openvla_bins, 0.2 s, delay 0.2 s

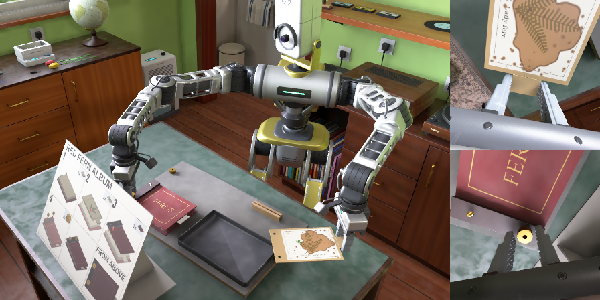R -289 133 1258, -1 83 56, -7 55 -83, 30. L 309 237 1071, -1 83 56, -6 -56 83, 39. Base. Camera 1718, 1 -83 -56

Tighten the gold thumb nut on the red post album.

128 128 128 130 60 82 38 128 128 128 128 128 128 71 128 128 128
